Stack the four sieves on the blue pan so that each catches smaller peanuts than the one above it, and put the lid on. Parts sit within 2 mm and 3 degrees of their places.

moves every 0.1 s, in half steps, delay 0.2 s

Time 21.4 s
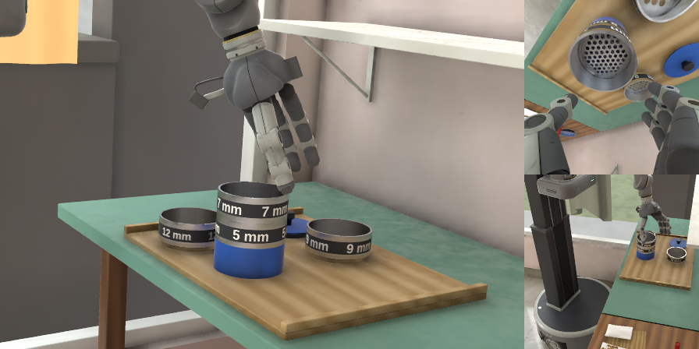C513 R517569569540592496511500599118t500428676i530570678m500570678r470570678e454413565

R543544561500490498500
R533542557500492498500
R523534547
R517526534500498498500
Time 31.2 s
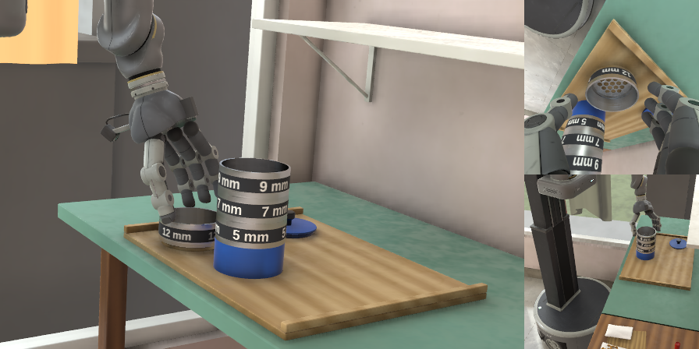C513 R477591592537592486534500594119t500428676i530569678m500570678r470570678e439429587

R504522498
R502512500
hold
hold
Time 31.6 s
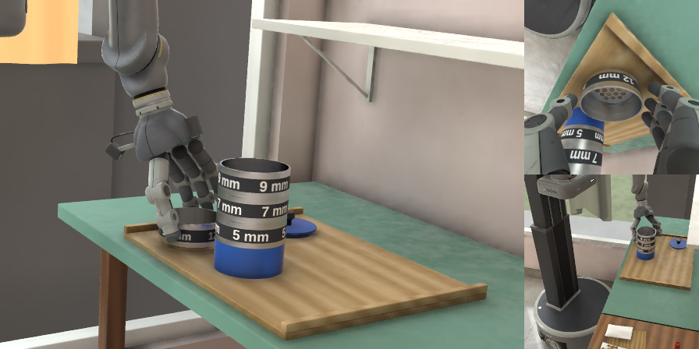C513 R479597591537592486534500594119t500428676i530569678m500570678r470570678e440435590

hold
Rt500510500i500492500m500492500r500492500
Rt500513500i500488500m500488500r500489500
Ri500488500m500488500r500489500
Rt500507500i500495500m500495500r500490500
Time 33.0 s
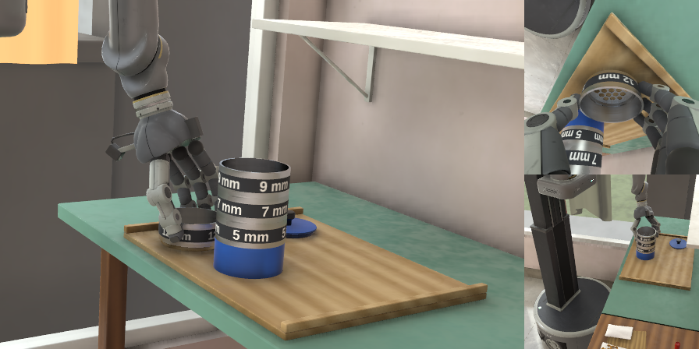C513 R479597591537592487534500594097t500439676i530552678m500559678r470552678e440436590

R498440500500496500500t500513500i500493500m500489500r500494500
R500422498500490500500t500512500i500494500m500490500r500495500
R502404496500476500500t500511500i500495500m500489500r500495500
R502400494500468502500t500510500r500496500
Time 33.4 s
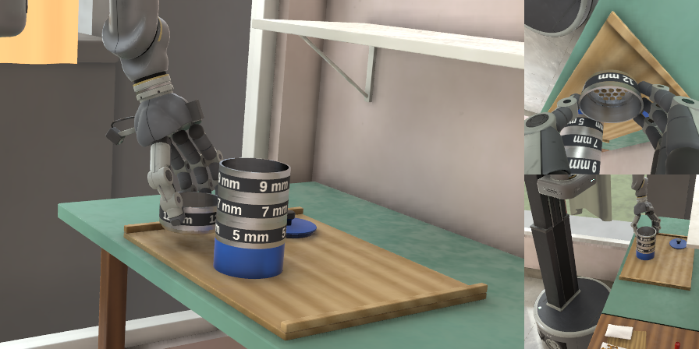C513 R479588592537592488532500595097t500438676i530552678m500558678r470552678e440428586

R502408494498464502500m500490500
R508416490498464500500t500510500i500496500e480428430
R514422484500464500500
R523434469500464500500t500509500
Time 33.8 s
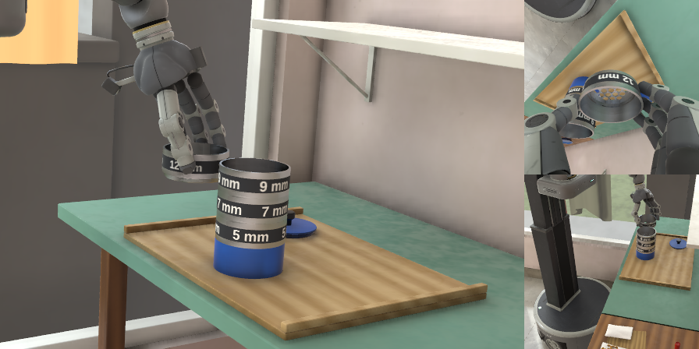C513 R479567591538592496510500599097t500437676i530552678m500558678r470552678e438408571

R537450453500464500500
R545470447500466500500r500497500
R543488449500472500500m500491500
R539498453500478500500
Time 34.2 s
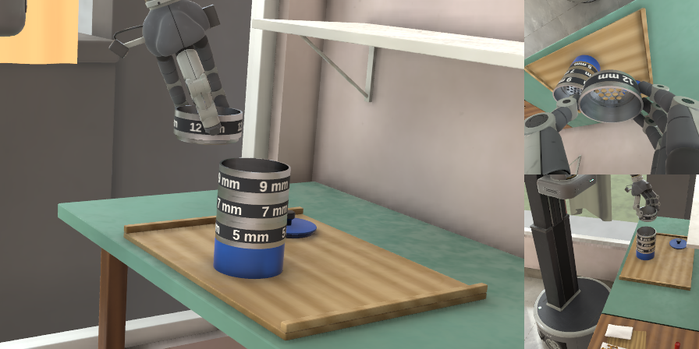C513 R485552585538592507481500598098t500437676i530552678m500558678r470552678e436396554

R543502453500478500500e547500449
R547504445500478500500e547502445
R545506447500484500500e543506447
R535504459500492500500e529506463
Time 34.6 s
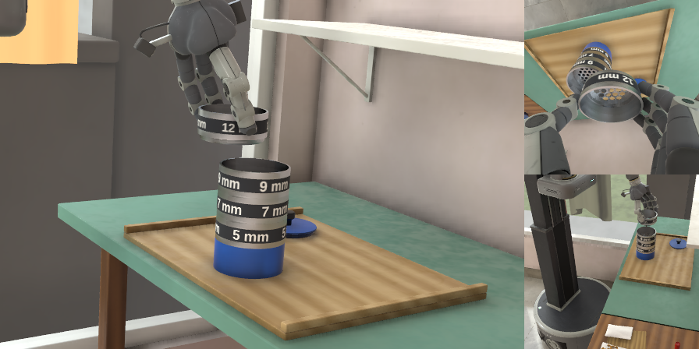C513 R494551574536592515462500593098t500437676i530552678m500558678r470552678e446394541

R521502475
R508500492
hold
hold
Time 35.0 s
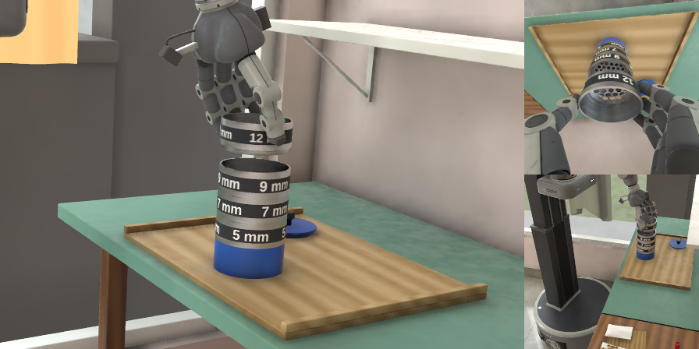C513 R502552565534592517455500589098t500437676i530552678m500558678r470552678e453395533

R500510500
R500520500500500502500
R500522500
R502518500
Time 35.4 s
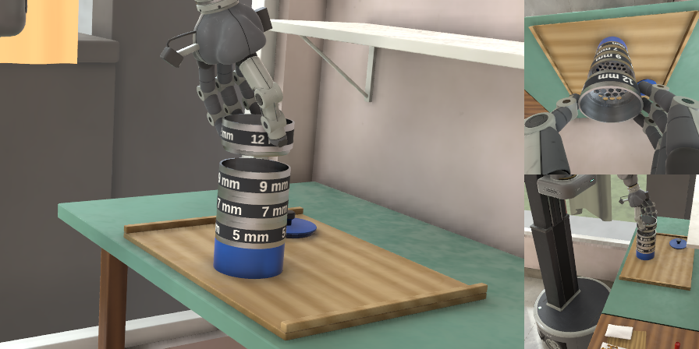C513 R502553565535592517455500589098t500437676i530552678m500558678r470552678e454396533

R498516500
R498514500
R500512500
R500510500
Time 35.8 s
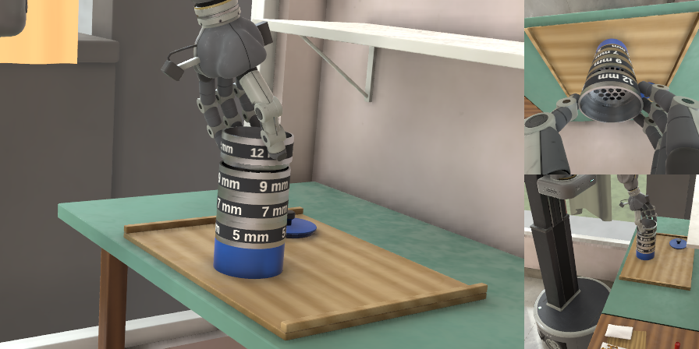C513 R502558565534593517455500589098t500437676i530552678m500558678r470552678e459399534

R500506500
hold
hold
Rt500505500i500498500m500495500r500498500
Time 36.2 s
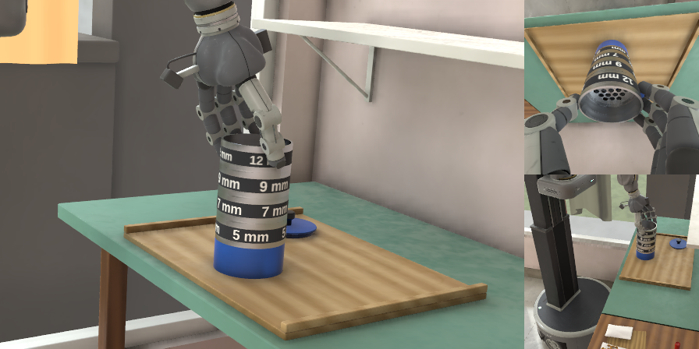C513 R502560565534593517455500589098t500437676i530552678m500558678r470552678e461401534

Rt500499500i500499500m500499500r500499500
Rt500499500i500502500m500502500r500502500
Rt500498500i500503500m500503500r500503500
Rt500497500i500505500m500504500r500505500
Rt500493500i500511500m500507500r500511500
Rt500496500m500504500
Rt500499500
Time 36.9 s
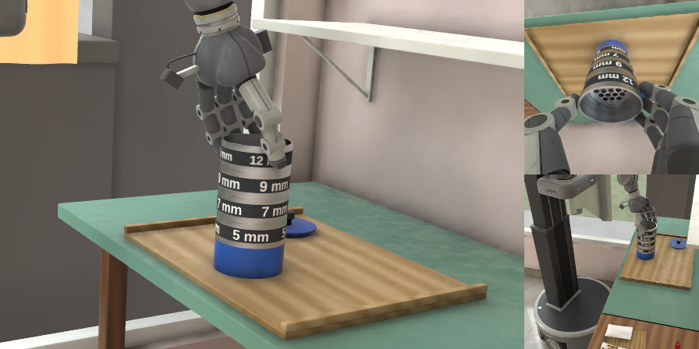C513 R502560565534593517455500589104t500434676i530555678m500561678r470556678e461401534

Rt500502500
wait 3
Ri500501500r500501500
Rt500496502i500510500m500504501r500510500
Rt500490503i500525497m500512502r500524497
Rt500481501i500545489m500516501r500545489
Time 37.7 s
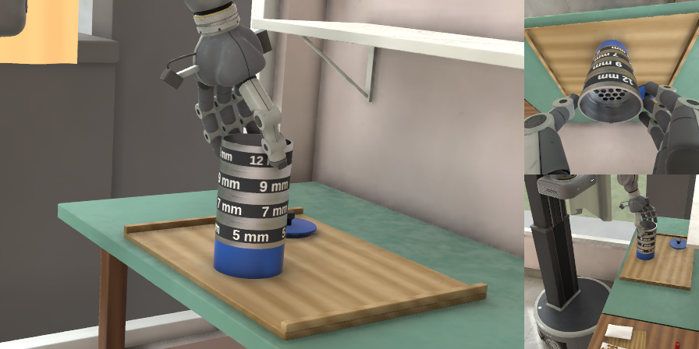C513 R502560565534593517455500589109t500433676i530564678m500565678r470565678e461401534

Rt500482500i500545484m500520499r500545483
Rt500484498i500531485m500515498r500531485
Rt500489498i500516489m500509499r500515490
Rt500496499i500507494r500509493
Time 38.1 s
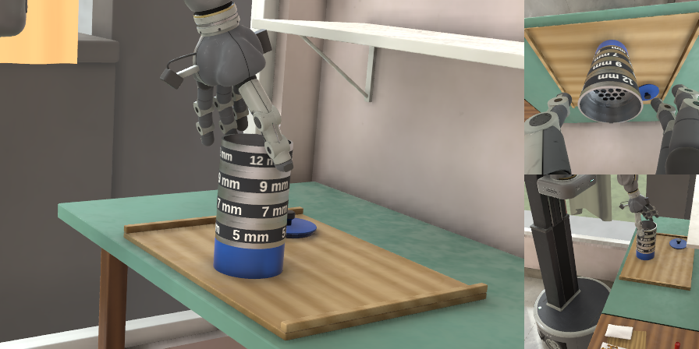C513 R502560565534593517455500589148t500414677i530612667m500585679r470611667e461401534

Rt500498499i500509492r500506495
R502500500t500504500i500506495m500495500
R510500506500498500500t500512500m500487500
R522500517500494500500t500512500r500501499
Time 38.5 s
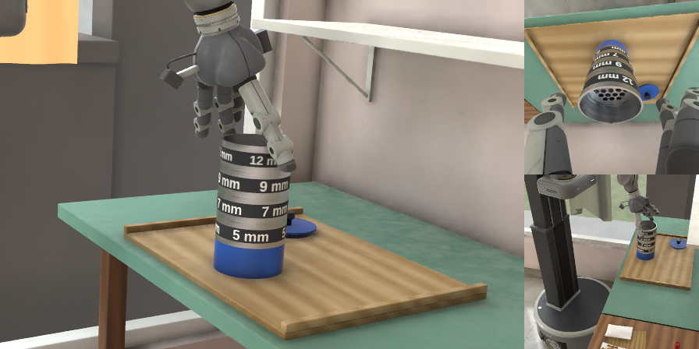C513 R502560565534593517455500589152t500408676i530622659m500591678r470623658e461401534

R535500533500488500500t500510499m500489499
R541502547500482500500t500508499m500489499
R544504565500476500500t500507500m500489500
R540508577500470500500t500506500m500488500
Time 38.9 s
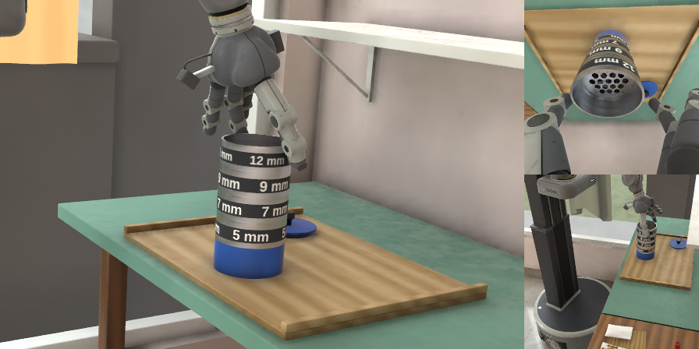C513 R508560570532593519449500586131t500421676i530625657m500576678r470624657e462402535

R530510581500466500500t500507500m500487500
R520512580500466500500t500507500m500488500
R516512578500466500500t500508500m500488500
R514516578500466500500t500508499m500488500
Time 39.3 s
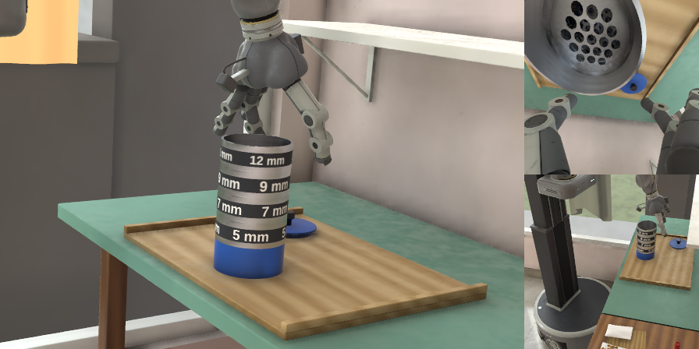C513 R515562588527593526430500572109t500429676i530625657m500561678r470624657e467407540

R512524578500466500500t500509499m500488500
R510532576500466500500t500510500m500488500
R506546570500470500500t500510500m500488500
R503560556500474500500t500510500m500488500
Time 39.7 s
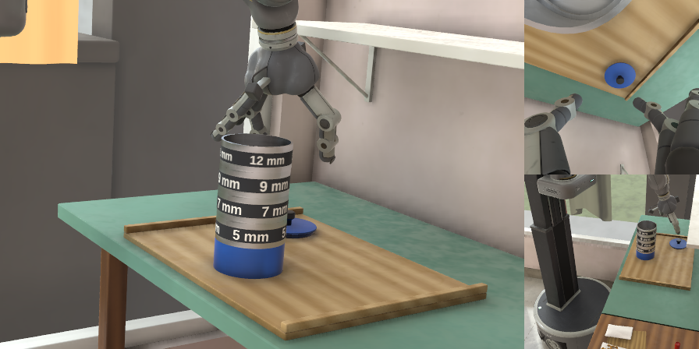C513 R518567605519593531414500551086t500437676i530625657m500547678r470624657e472416545

R499564536502478500500t500510500m500489500
R498560516502484500500t500511500m500495500
R496546504t500512500m500495500
R496532500t500512500
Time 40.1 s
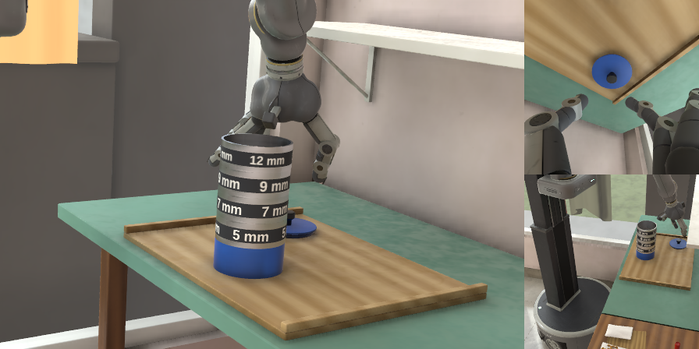C513 R518580616512594533406500534062t500448676i530625657m500533678r470624657e481429550

R498516500t500512500m500498500
Rt500507500
Rt500504499i500499501m500492498r500498502
Rt500503500i500500499m500500501r500501500
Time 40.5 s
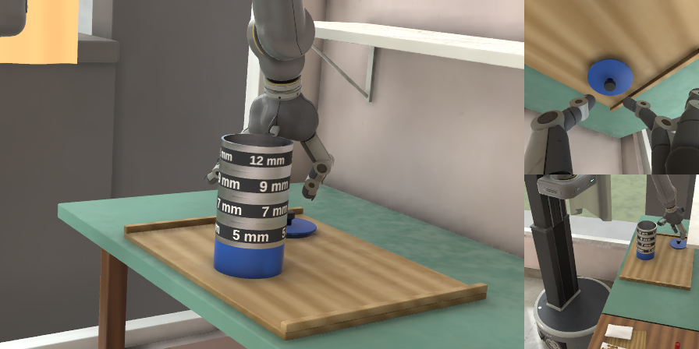C513 R518586617512593534405500532046t500461676i530625657m500530678r470624657e484436551

R500502500t500504499i500499500m500496499r500500501
R502514500t500503500i500500499m500504501r500501499
R504526500i500502498m500498499r500499501
R504538500t500502501i500505496m500503501r500501499
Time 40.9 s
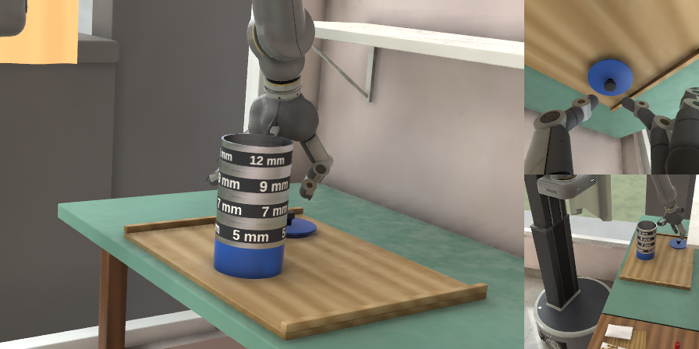C513 R518587616512593534405500532039t500465675i530621661m500527678r470624657e484436551

R504542500
R502536500
R502526500t500501500i500504497
R500514500r500503497
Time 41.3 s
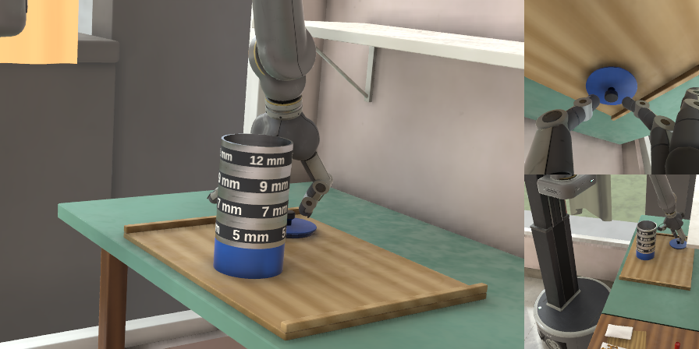C513 R519595616511593534405500532039t500467676i530622659m500529678r470623658e486443552

Rr500503497
Ri500501499
hold
Rt500505500m500495500r500502498
Rm500494500
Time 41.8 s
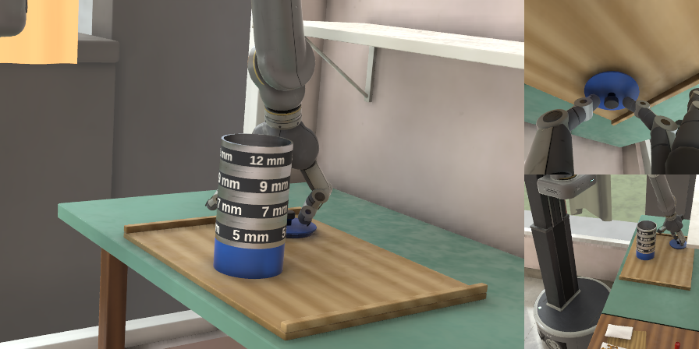C513 R519598617512593534405500532039t500468676i530625657m500530678r470622659e487446553

Rt500505500
Rt500505500m500494500
Rt500505500
Rt500502499m500497499
Rt500506498i500496504m500490497r500501499
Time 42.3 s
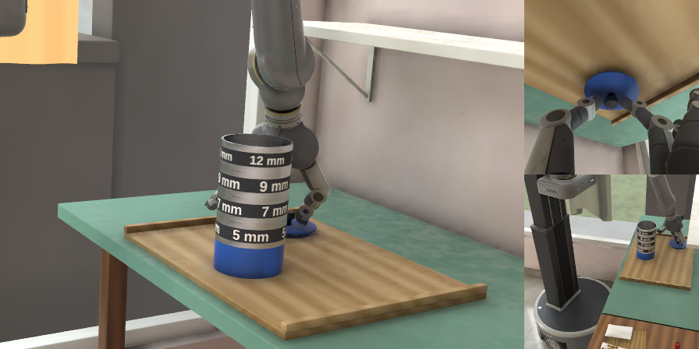C513 R519598617512593534405500532027t500473676i530625657m500524678r470621660e487446553

Rt500508497i500493506m500488495r500496503
R500496500i500493506m500487496r500492506
R500486500t500508498i500492506r500492506
R500472500i500492506r500495503
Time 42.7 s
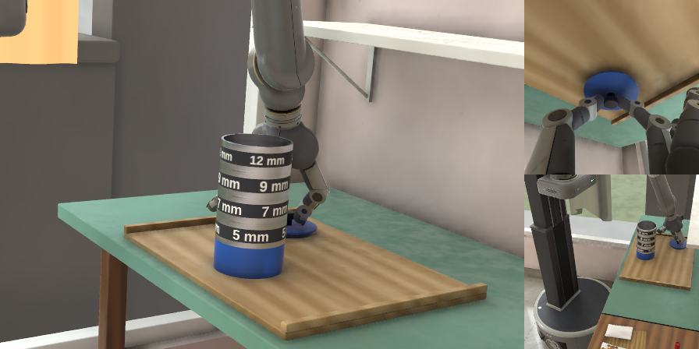C513 R519598617512593534405500532021t500476675i530621661m500520678r470617664e487446553

R500452502i500492506r500499501
R502434502t500507498i500492505m500489496
R498418496500502500500t500506498i500492505m500490496r500502498e468430493
R496406486500506500500i500492505m500491497e460418487
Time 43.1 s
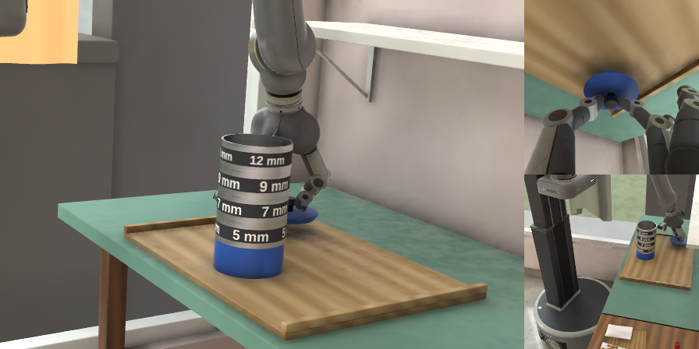C513 R519590617512593534405500532020t500476676i530612667m500520678r470606672e486441552

R489402474500508500500t500505498i500492505m500492497e459416473
R485406460498508502500i500493504r500503498
R485410450498508502500i500496502
R483416444500510500500i500498501
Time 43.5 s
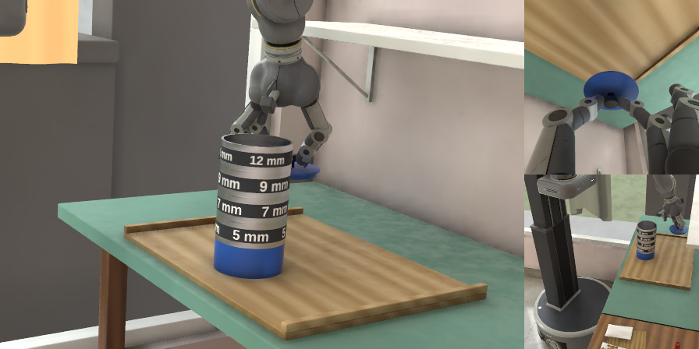C513 R517569613514593534407500537021t500476676i530602673m500520678r470603674e478424547

R478420436500510500500t500506498i500498501m500491497
R478426430500510500500
R476440421500510502500
R474458413498510502500
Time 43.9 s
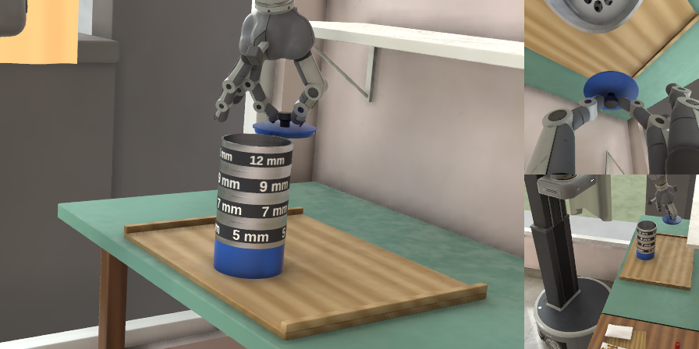C513 R513550599516593533410501544021t500476675i530599675m500520678r470604673e467406536

R472478407498508500500
R470494407500506500500
R474502415500506502500
R480504428
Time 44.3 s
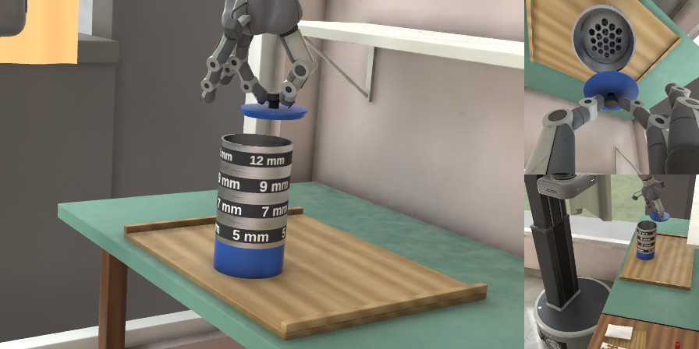C513 R507543580519593531413501550021t500476675i530598675m500520678r470604673e458395522

R485506450
R489504468
R494502484
hold
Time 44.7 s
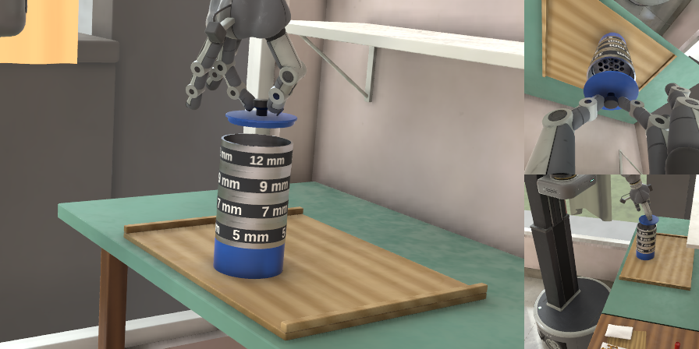C513 R503544566519593531414500552021t500476675i530598675m500520678r470604673e456393510

hold
hold
R500510498500502502500
R500520498502502504500
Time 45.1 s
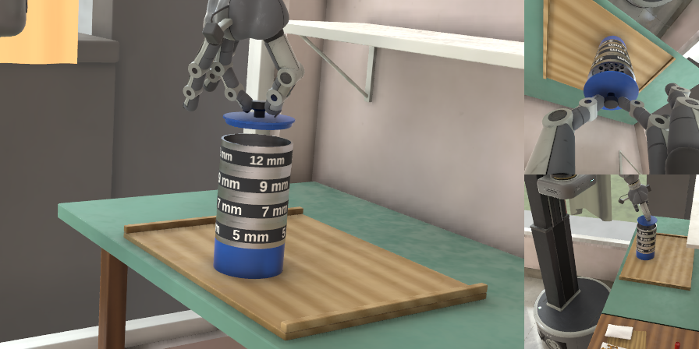C513 R503544564518593531414500551021t500476675i530598675m500520678r470604673e456393509

R500522498
R502518498
R498514500
R498512500
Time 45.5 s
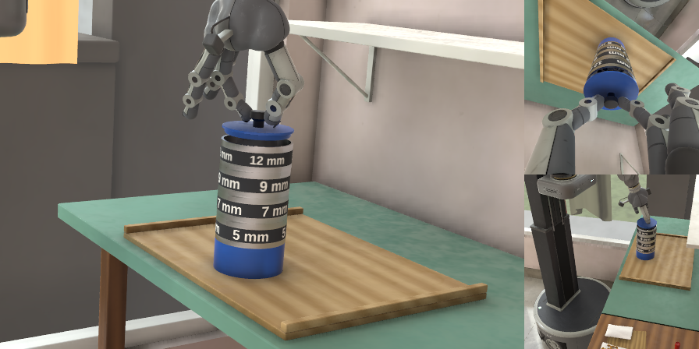C513 R503548564517593531415498552021t500476675i530598675m500520678r470604673e459395508

R500512500
R502512500
hold
hold
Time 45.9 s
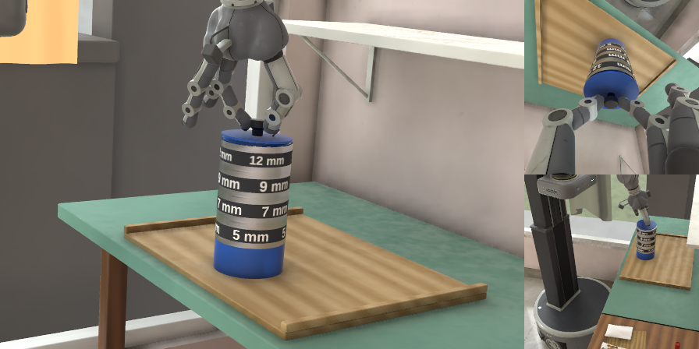C513 R503551564517593531415498552021t500476675i530598675m500520678r470604673e462397508

R498500500
hold
Rt500504499m500493498r500503498
Rt500501499m500498499r500501499
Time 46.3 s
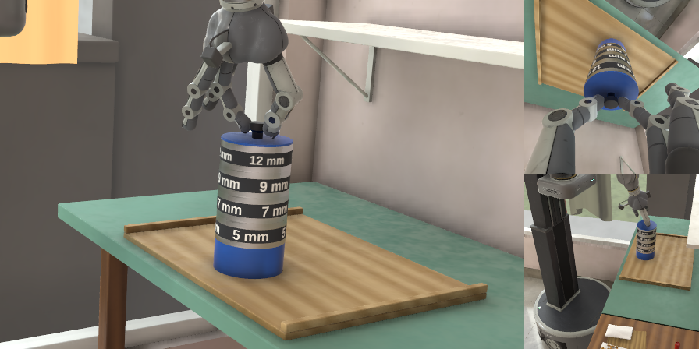C513 R502551564517593531415498552021t500476675i530598675m500520678r470604673e463398509

Rt500499500m500501500r500501500
Rt500498500m500502500
Rt500497500m500503500r500502499
Rt500496500m500503500
Rt500497500i500503498m500504500r500503499
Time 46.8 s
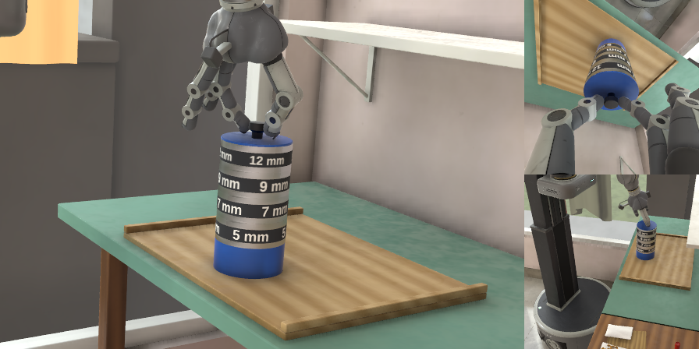C513 R502551564517593531415498552024t500474675i530598675m500522678r470604673e463398509

Rt500499500i500515491r500511492
Ri500520487r500509494
Rr500513490
Ri500513490
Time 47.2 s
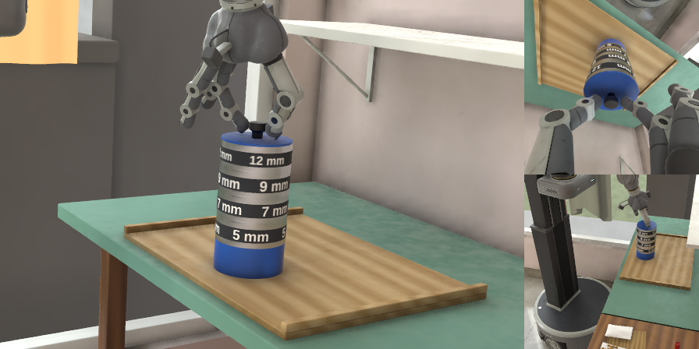C513 R502551564517593531415498552031t500472675i530606671m500526678r470609670e463398509

Ri500509493r500506495
Rr500507494
R500498500t500496501i500503497m500504500r500506495
R502488498t500487501m500513500
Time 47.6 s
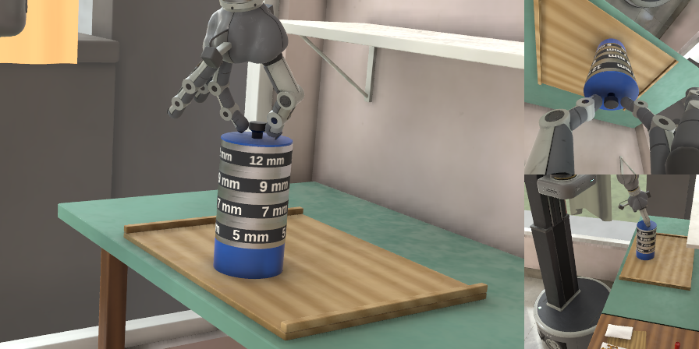C513 R502551564517593531415498552031t500472675i530623659m500526678r470619662e463398509

R504476492t500479500m500521500
R510462482t500474500i500501499m500526500
R517452472t500475500m500524500e461476469
R529452453e463480459
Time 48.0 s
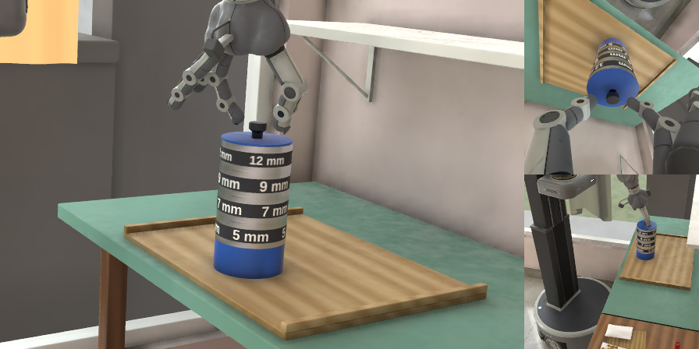C513 R503548563517593531415498552059t500459676i530624657m500541679r470625657e461396507

R537456439e469486451
R542466429e477494451
R544476427e487502454
R539484437e495506460
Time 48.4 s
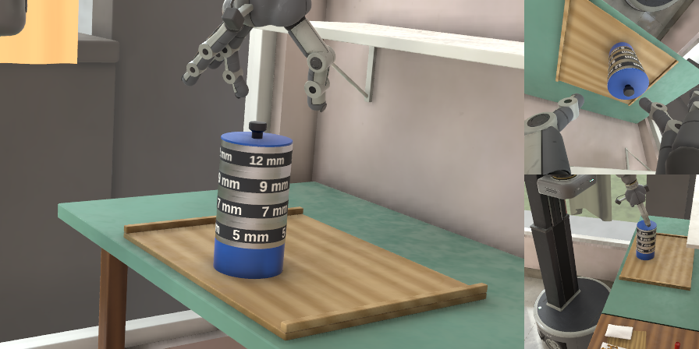C513 R510537552517593531415498552098t500439676i530625657m500560679r470625657e453392499

R531490449e499508466
R521496463500500500500e501508472
R515498476e502506480
R508498488
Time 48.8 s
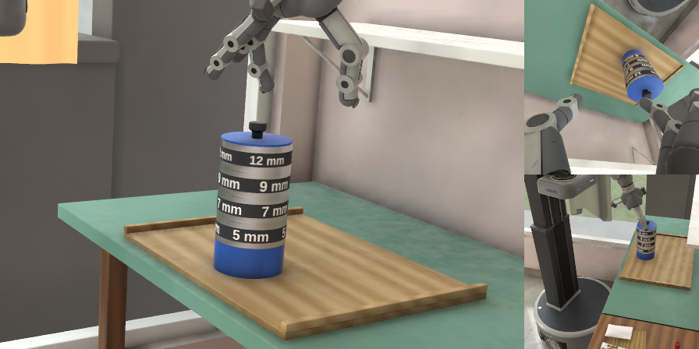C513 R518534539517593532415498552100t500438676i530625657m500560678r470625657e451393489

hold
hold
hold
hold
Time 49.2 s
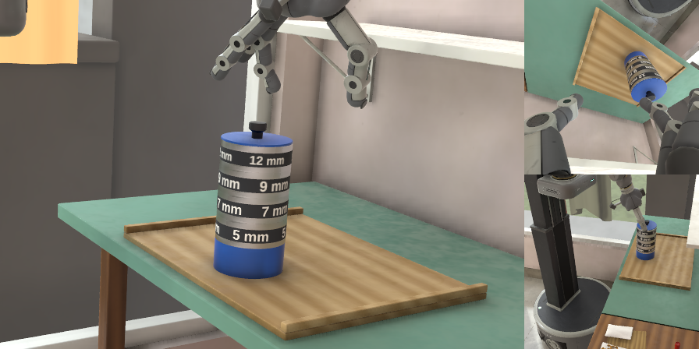C513 R519534536517593532415498552100t500438676i530625657m500560678r470625657e451393487

hold
hold
hold
hold
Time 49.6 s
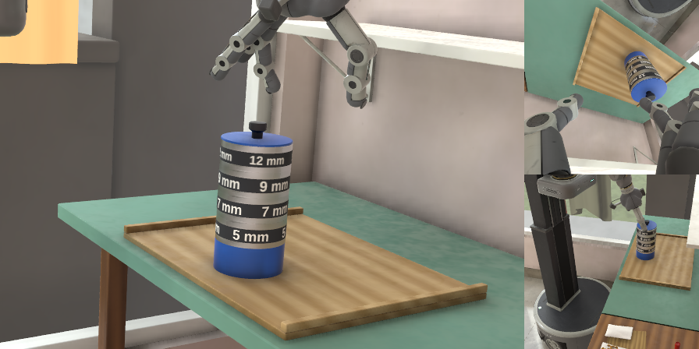C513 R519534536517593532415498552100t500438676i530625657m500560678r470625657e451393487

hold
hold
hold
hold
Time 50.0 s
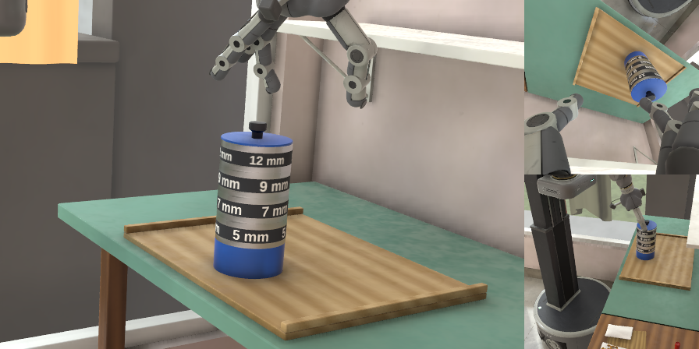C513 R519534536517593532415498552100t500438676i530625657m500560678r470625657e451393487

done
